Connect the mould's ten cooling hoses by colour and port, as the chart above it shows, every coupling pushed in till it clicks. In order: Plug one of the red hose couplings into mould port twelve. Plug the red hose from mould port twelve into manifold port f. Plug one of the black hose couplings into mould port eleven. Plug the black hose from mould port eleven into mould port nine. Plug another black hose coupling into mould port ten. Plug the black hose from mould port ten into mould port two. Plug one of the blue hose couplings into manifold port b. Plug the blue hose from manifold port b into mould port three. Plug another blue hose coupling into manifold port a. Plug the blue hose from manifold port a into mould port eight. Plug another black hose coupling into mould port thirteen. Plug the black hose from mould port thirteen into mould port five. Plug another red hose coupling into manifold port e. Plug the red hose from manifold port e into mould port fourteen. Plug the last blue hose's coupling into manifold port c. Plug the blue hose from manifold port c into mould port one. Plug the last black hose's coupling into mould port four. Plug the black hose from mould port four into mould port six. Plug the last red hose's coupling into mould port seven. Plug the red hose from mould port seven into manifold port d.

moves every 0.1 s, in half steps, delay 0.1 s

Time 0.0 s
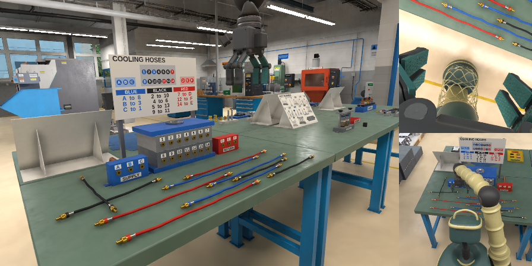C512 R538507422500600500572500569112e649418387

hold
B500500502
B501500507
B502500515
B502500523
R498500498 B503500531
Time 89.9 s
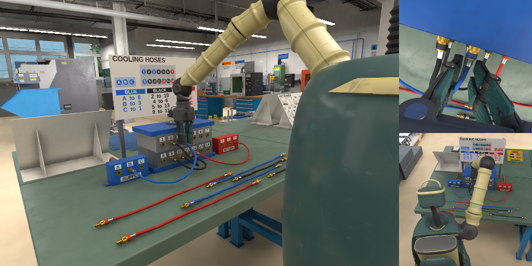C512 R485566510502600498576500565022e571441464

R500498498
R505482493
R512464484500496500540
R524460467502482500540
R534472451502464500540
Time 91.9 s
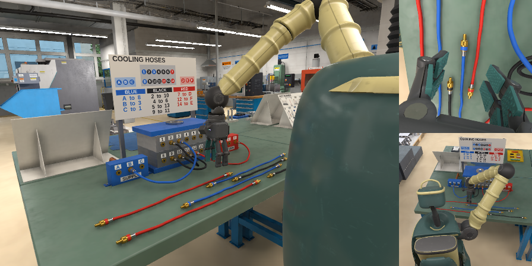C512 R517579466497600499443500582064e609443473

R501546496498468500500
R502524498498484500500
R500508500
R500500500500500502500
hold
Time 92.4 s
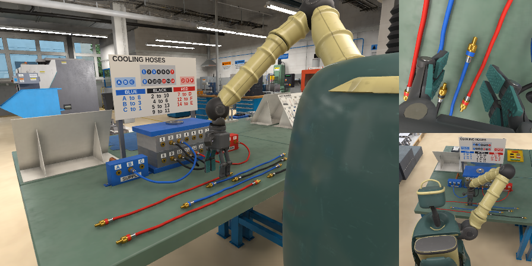C512 R517586466497600497432500573064e607447478

hold
R506516503502502500462
R511534507
R509542505500502498500e477514513
R502540502e476516515
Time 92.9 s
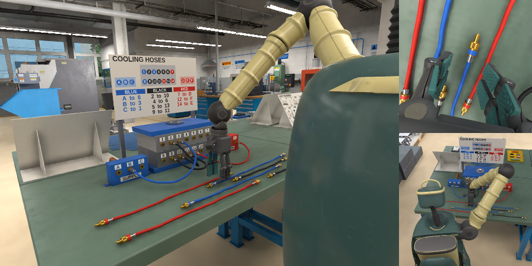C512 R519590467497600498433500574041e605447478

R500532502
R500520500
R500510498
R502506498500500500490
R502504498500500500490
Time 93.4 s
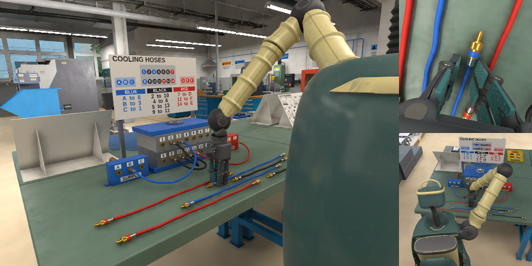C512 R519596467498600498433500574026e600449480

R502504498498500500490
R500504500498500502483
hold
hold
R498504498
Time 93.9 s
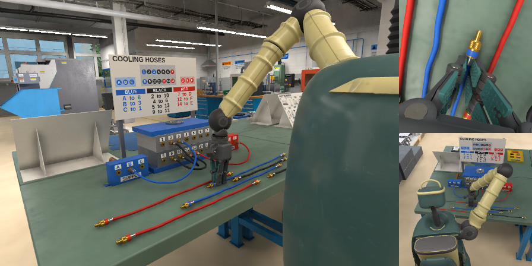C512 R519596467497600498433500574010e600449480

hold
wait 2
R496480499500504500500
R492456499500510500500
R490428497500522500500
R485410496500536500500e540464463
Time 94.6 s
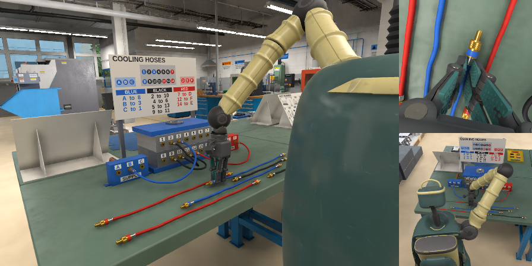C512 R518592467497600498435500576009e603447478

R477402495500542500500
R465404494498544498500
R442420491498544498500
R420438486500546500500
R405466484500546500500
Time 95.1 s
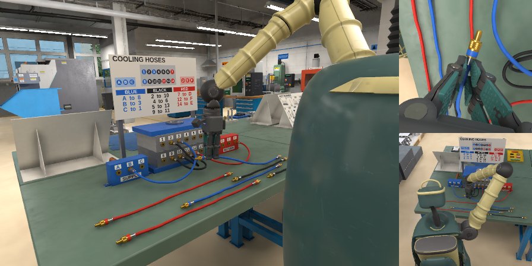C512 R510568466497600499468500595009e607436466

R397486483500544500500e397482462
R395504483500544500500
R397514483500546502500
R397520483500546502500
R397522483500544502500
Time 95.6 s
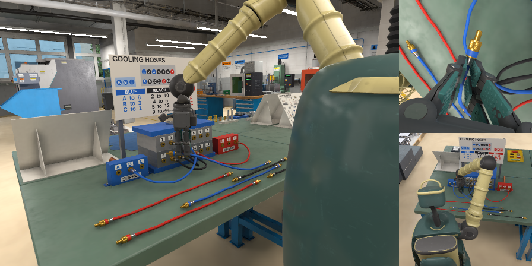C512 R484565461498600500510500599009e578431454

R397524483500544502500
R399526482500544502500e396522458
R399526482500546502500e400528460
R400526486500546502500e402530458
R402528488500544502500e404534455
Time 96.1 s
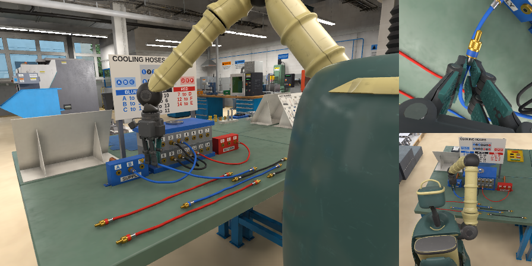C512 R454572455498600501554500584009e544438439

R408532491502542502500e410540461
R428544503502532502500e425546477
R448550517500522502500
R470544522
R484532518
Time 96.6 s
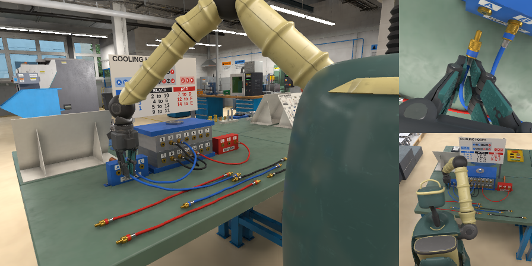C512 R434582456498600502576500565009e525449435

R495516509
hold
hold
hold
hold
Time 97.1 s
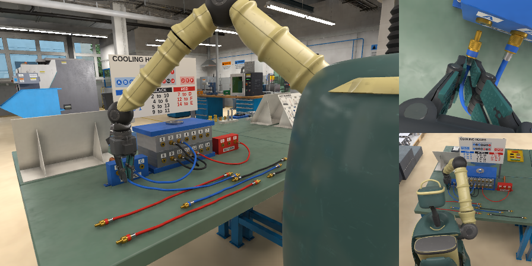C512 R433586457498600503576500565009e524451436

R500502500
hold
hold
hold
R499498504498502498500
R495498509
